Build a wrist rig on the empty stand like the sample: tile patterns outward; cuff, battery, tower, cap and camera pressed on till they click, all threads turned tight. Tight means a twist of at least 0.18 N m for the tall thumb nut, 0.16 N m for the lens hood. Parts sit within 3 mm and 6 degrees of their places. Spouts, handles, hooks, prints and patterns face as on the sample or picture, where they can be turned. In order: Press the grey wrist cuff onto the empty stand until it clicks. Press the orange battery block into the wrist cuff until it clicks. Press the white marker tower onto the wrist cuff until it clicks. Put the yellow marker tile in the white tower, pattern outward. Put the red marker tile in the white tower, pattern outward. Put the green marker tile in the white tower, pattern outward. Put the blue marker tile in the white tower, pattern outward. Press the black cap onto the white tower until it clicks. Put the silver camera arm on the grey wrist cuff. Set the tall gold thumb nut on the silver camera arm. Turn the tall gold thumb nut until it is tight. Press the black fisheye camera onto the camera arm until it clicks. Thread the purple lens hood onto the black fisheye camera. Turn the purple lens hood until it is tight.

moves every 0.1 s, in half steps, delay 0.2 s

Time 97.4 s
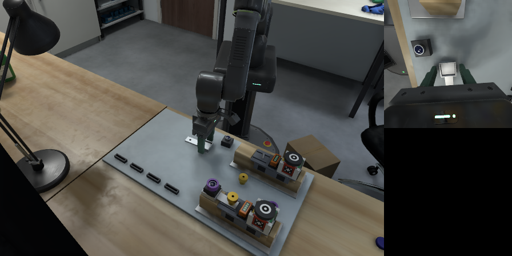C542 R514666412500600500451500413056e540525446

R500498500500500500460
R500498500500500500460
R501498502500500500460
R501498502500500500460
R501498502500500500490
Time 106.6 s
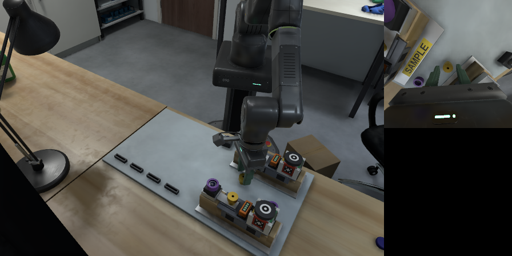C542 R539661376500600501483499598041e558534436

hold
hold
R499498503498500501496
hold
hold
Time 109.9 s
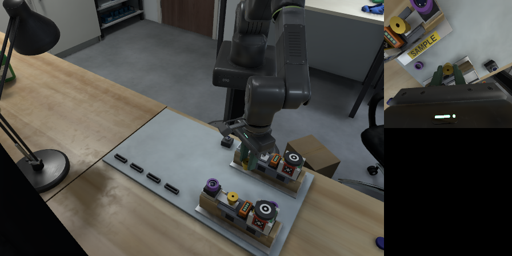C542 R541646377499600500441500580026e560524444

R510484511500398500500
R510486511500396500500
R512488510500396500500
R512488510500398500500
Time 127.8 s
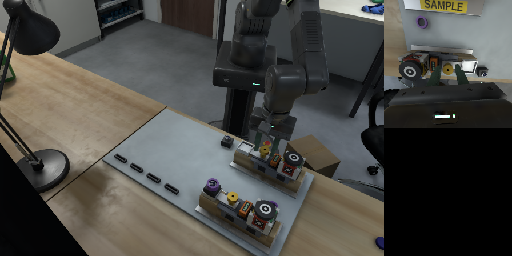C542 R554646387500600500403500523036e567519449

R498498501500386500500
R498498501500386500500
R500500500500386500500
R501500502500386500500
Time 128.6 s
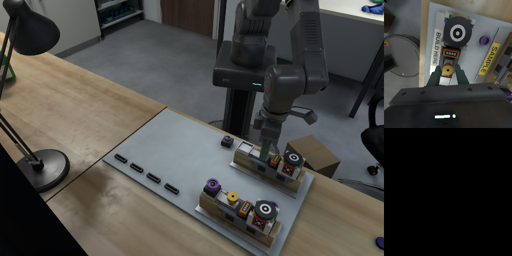C542 R554646387500600500490500401036e566519449

R501498502500386500500
R501500502500386500500
R501500502500386500500
R500498500500398500500
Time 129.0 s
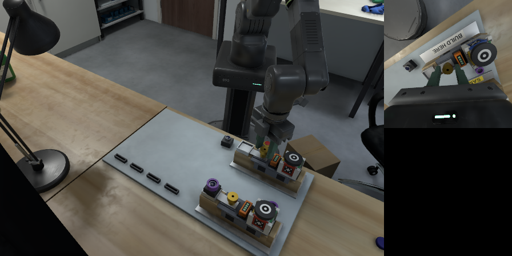C542 R554646387500600500567500426036e566519449

R501498502500422500500
R499498503500450500497
R499498503499478498500
hold
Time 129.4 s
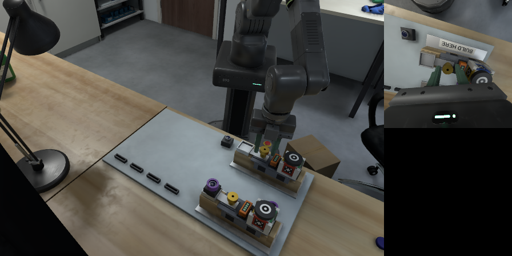C542 R554646387499600501599501484036e567519449

R500498500498500501497
hold
R501500502500500500497
R499500503
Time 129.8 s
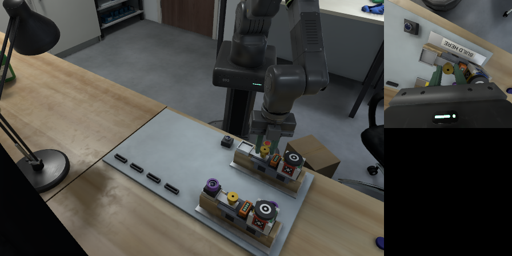C542 R554646387500600500599500490030e567519449

R501500502500500500497
hold
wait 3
R499500503500524500500
R499500503500552500500
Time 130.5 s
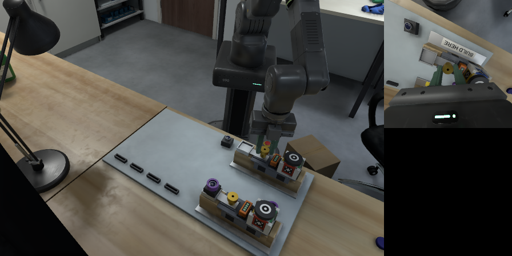C542 R554646387500600500599500490027e566519449

R499502503500580500500
R499502503500602500500
R501502502500612500500
R501502504500614500500
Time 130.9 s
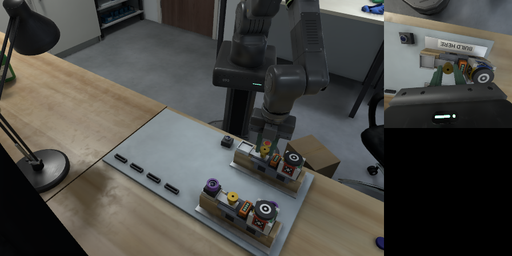C542 R554646387500600500585500448027e566519449

R501502504500614500500
R501502502500614500500
R501502502500614500500
R501502502500614500500
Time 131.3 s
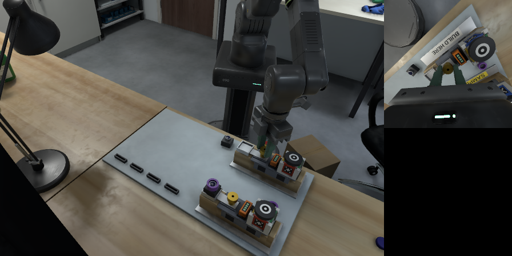C542 R554646387500600500517500401027e566519449

R503502501500614500500
R503502501500614500500
R503502501498614501500
R503502501498614501500
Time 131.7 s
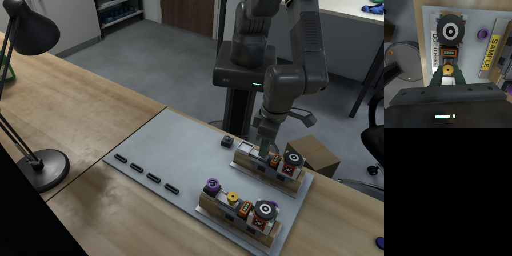C542 R554646387500600500437500422027e566519449

R502502499500614500500
R502502499500614500500
R502502499498614501500
R502502499498614501500
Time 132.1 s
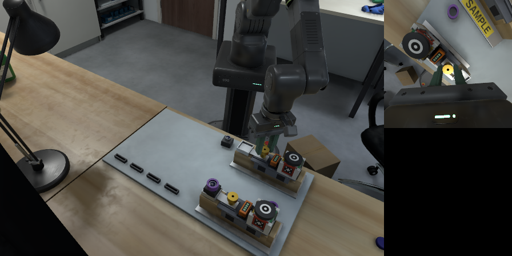C542 R554646388500600500401500485027e566519449

R500502500500614500500
R500502500499614498500
R500502500498616501500
R500502500498616501500
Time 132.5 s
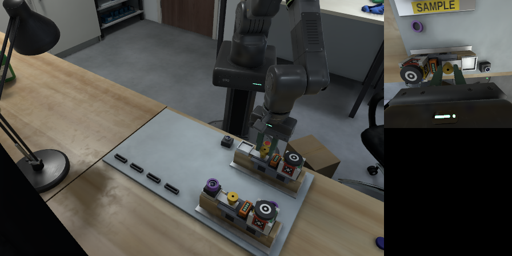C542 R554646387500600501423499564027e567519449

R500502500498614501500
R500502500500614500500
R498502501500614500500
R498502501498614501500
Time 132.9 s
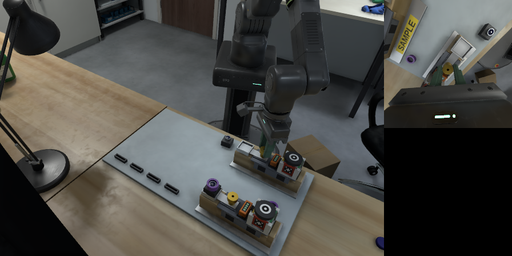C542 R554646387500600500509500600027e567519449

R498502501498614501500
R498502501500610500500
R499502503500590500500
R499502503498566501500
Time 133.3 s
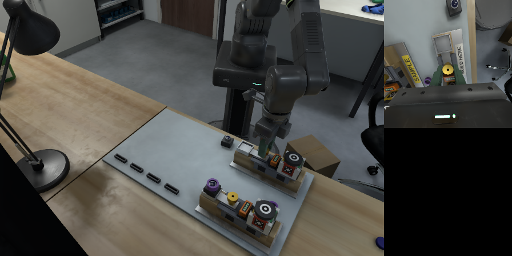C542 R554646387500600500580500559027e566520449

R499502503498536501500
R499502503500512500500
hold
hold
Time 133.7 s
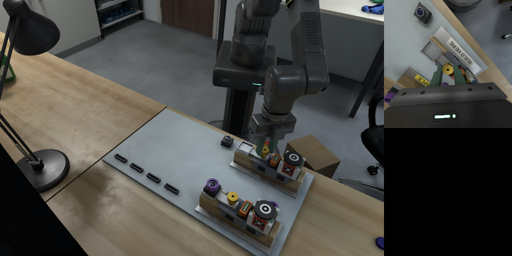C542 R554646387500600500597500522027e566519449

R499502503500498500508
hold
hold
R499502503500500500500
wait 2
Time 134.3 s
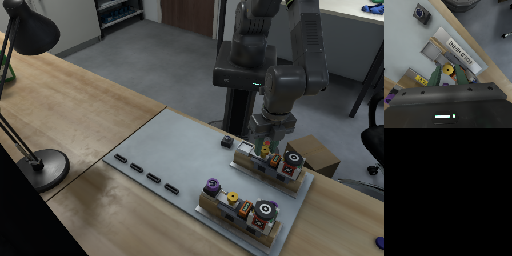C542 R554646387500600500598500522035e566520449

R501496502500486500500
R501496502500464500500
R501498502500436500500
R501498502500408500500
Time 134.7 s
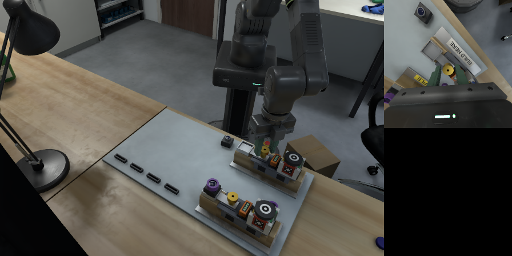C542 R554646387500600500594500534035e566520449

R501498502500392500500
R499498503500388500500
R499498503500386500500
R499498503500386500500
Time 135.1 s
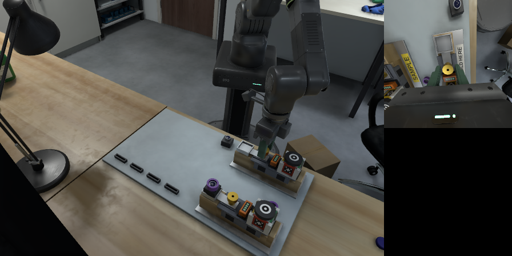C542 R554646387499600500546500589035e567519449

R499498503500386500500
R499498503500386500500
R499500503502386499500
R499500503502386499500
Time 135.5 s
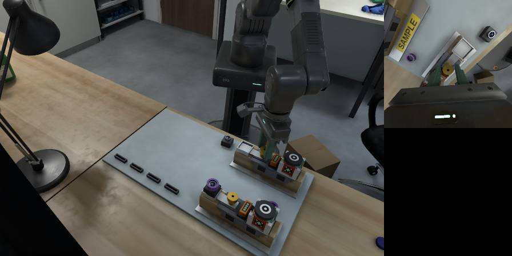C542 R554646387499600500473500596035e567519449

R501498502500386500500
R501498502499386498500
R499498503500386500500
R496500501500386500500
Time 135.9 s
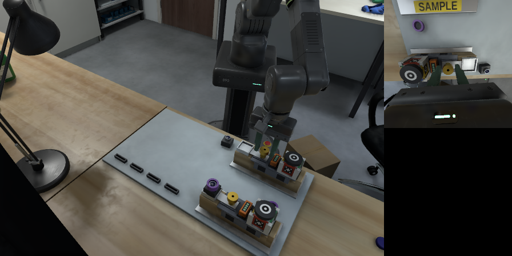C542 R554646387500600500406500533035e567519449

R499498503500386500500
R499498503500386500500
R501498502500386500500
R500500500500388500500
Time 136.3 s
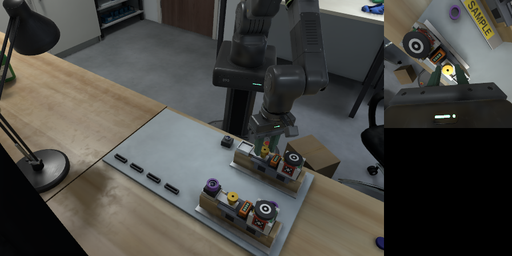C542 R554646387500600500413500451035e566519449

R500500500500386500500
R498498501500386500500
R499498503500386500500
R501498502500386500500
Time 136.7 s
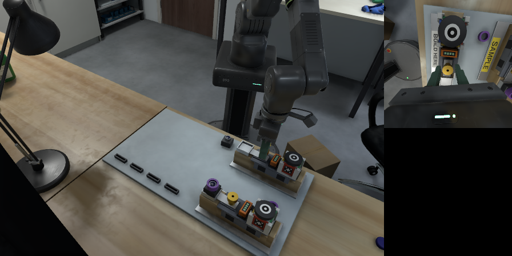C542 R554646387500600500479500402035e566519449

R500498500500386500500
R500498500500386500500
R501498502500386500500
R501498502500386500500
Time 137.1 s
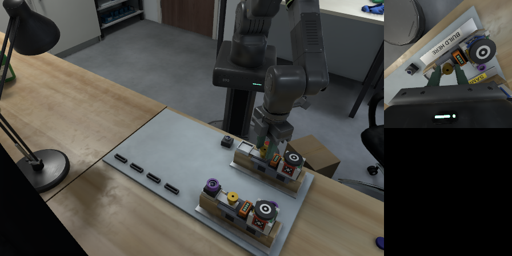C542 R554646387500600500560500420035e566519449

R499500503500400500500
R499500503500422500500
R501498502500450500497
R500498500499478498500
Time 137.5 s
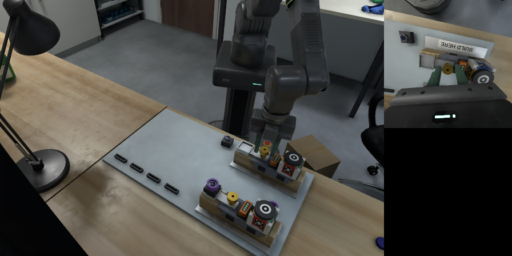C542 R554646387499600500598501480035e567520449

hold
hold
hold
hold
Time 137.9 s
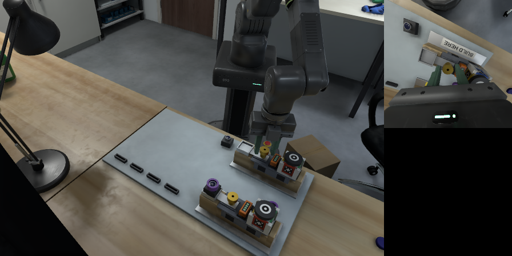C542 R554646387500600500599500490035e566520449

hold
R499498503500500500497
R499498503500500500497
R501498502500500500497
R501498502500500500497
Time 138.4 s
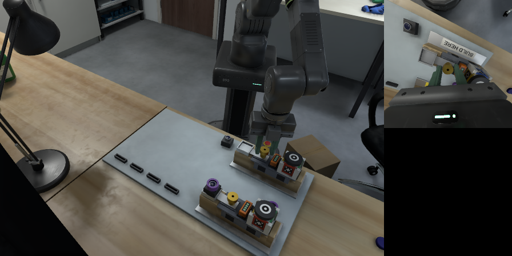C542 R554646387500600500599500490029e566520449

R501498502500500500497
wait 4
R501500502500524500500
R499500503500552500500
R499500503500580500500
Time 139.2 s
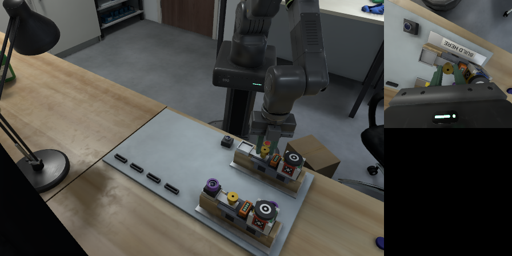C542 R554646387500600500599500488026e566519449

R499502503500602500500
R501502502500612500500
R501502502501614502500
R501502502501614502500
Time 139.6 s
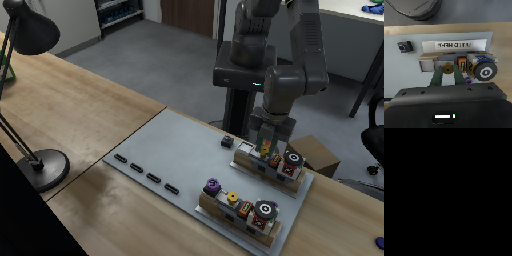C542 R554646387500600500572500431026e566519449

R501502502500614500500
R501502502498614501500
R501502502498614501500
R503502501500612500500
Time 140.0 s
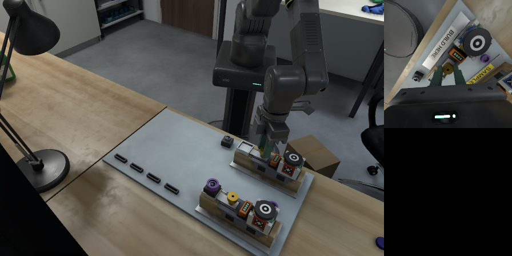C542 R554646387500600500495500400026e566519449

R503502501500614500500
R503502501498614501500
R502502499498614501500
R502502499499614498500
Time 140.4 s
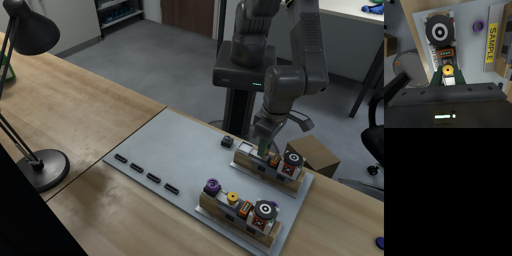C542 R554646387499600500422500437026e567519449

R502502499499614498500
R502502499498614501500
R502502499498614501500
R500500500498614501500
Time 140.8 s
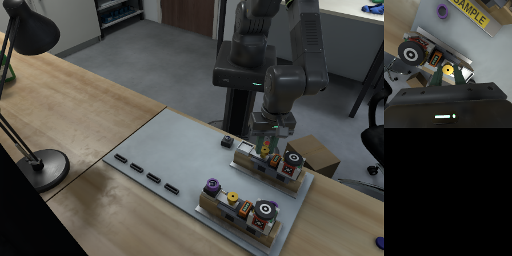C542 R554646387500600501402500517026e567519449

R500500500500614500500
R500500500500614500500
R500500500498614501500
R500500500498614501500
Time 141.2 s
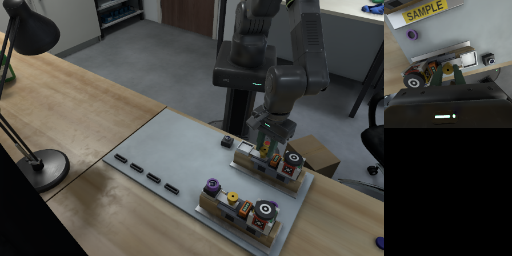C542 R554646387500600501439499579026e567520449

R500500500498614501500
R500500500498614501500
R498500501498614501500
R498500501500614500500
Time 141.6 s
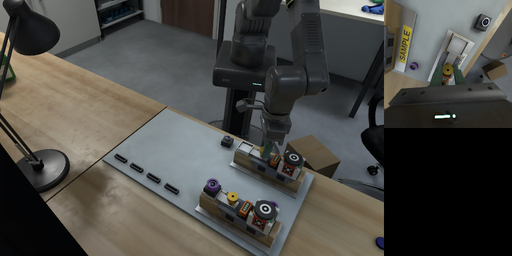C542 R554646387500600500530500595026e567520449

R498500501500610500500
R498500501498590501500
R498500501498564501500
R501500502500534500500
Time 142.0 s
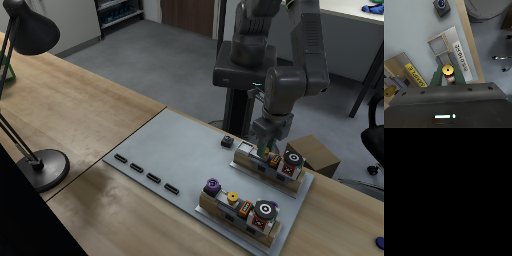C542 R554646387500600501590500543026e567520449

R501500502500512500500
hold
hold
R499500503500500500509
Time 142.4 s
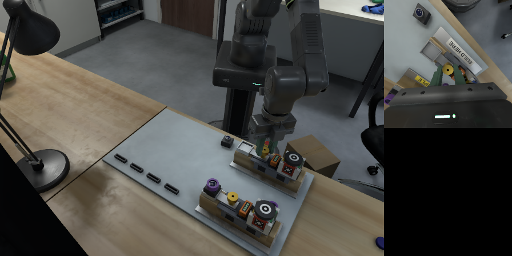C542 R554646387500600500598500522026e566520449

hold
hold
hold
R500498500498496501500
R501498502498476501500
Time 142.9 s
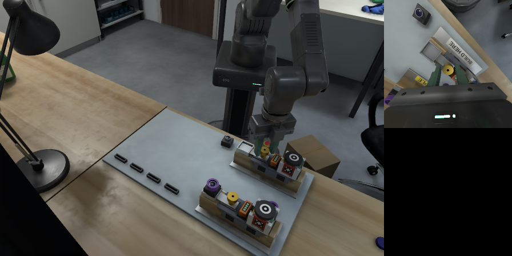C542 R554647387500600501598500522035e566520448

R501498502500452500500
R501498502500424500500
R501498502500402500500
R499496503500392500500
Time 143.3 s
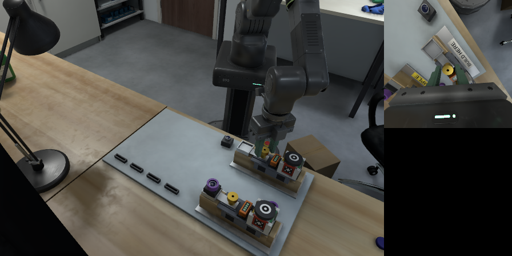C542 R554646387500600500592500539035e567520449

R499498503500390500500
R499498503500388500500
R501500502502388499500
R499498503502390499500
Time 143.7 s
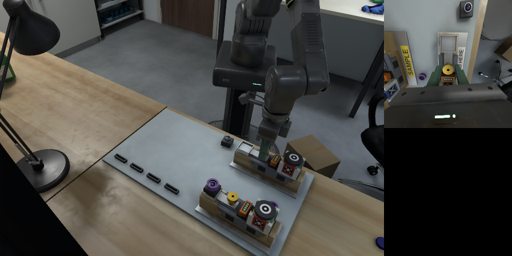C542 R554646387499600500539500592035e567519449

R499498503500390500500
R499498503500390500500
R499500503500394500500
R499500503500412500500
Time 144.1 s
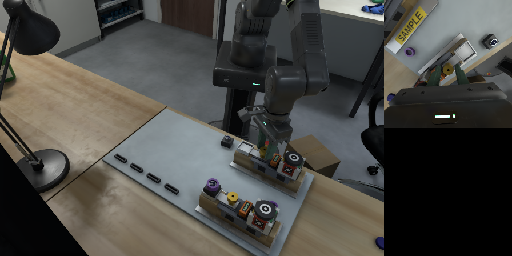C542 R554646387500600500458500591035e567519449

R499498503500436500497
R501498502500466500500
hold
R501498502500498500497
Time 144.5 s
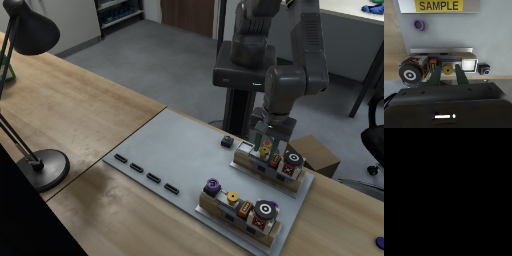C542 R554646387499600500410500544034e567519449

R499498503
R499498503500500500497
hold
R501500502500502500497
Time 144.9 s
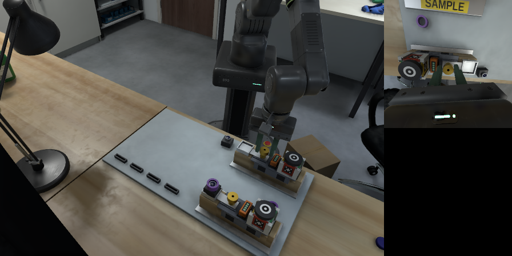C542 R554646387499600500409499542029e567519449

hold
hold
hold
hold
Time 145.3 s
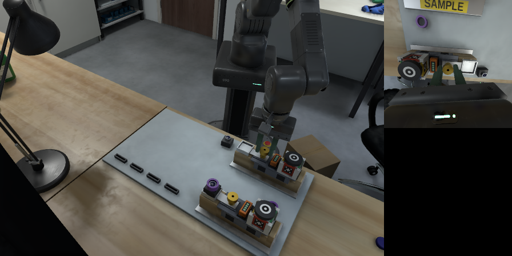C542 R554646387499600500410499543027e567519449

R500500500500522500500
R500500500500548500500
R500502500500576500500
R500502500500598500500
R500502500500610500500
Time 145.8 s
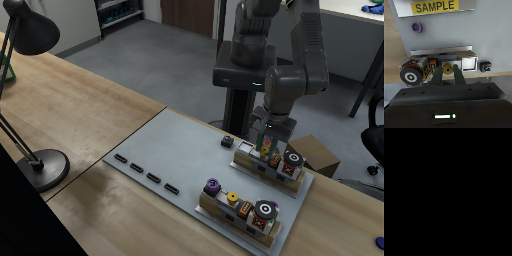C542 R554646387500600500428499569027e567520449

R500502500498612501500
R500502500498612501500
R500502500500606500500
R500502500500588500500
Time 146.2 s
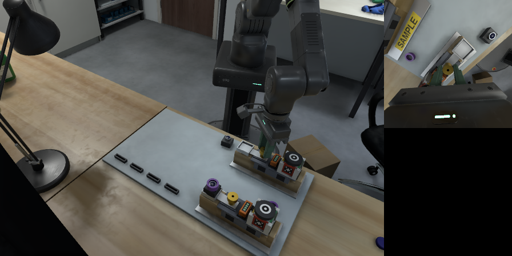C542 R554646387499600500491500600027e567520449

R500502500498564501500
R500502500498536501500
hold
hold
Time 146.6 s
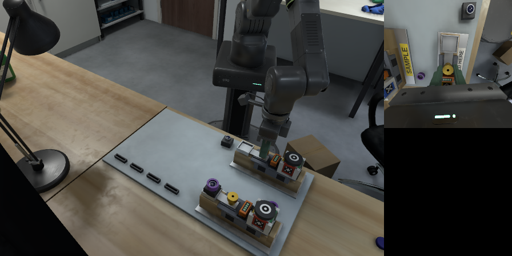C542 R554646387500600500548500588027e567520449

hold
R500502500500510500493
R500502500500522500500
R500502500497526499500
R500502500497524499504
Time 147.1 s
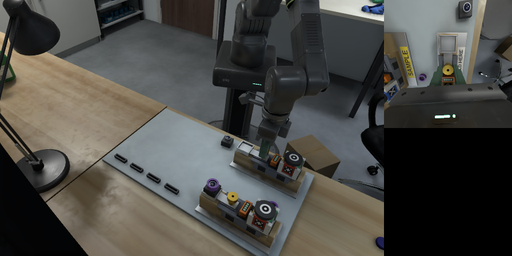C542 R554646387500600501553500585027e567520448

R500502500500514500500
hold
hold
hold
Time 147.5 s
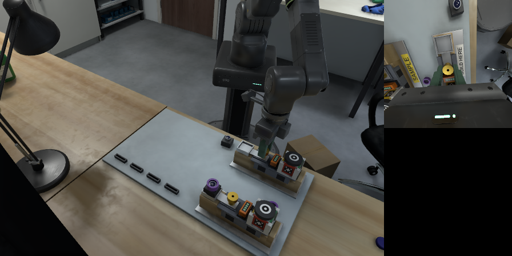C542 R554646387500600501564500577026e567520449

hold
R500502500500508500492
R500502500498514501500
R500502500498516501500
R500502500500516500500
hold
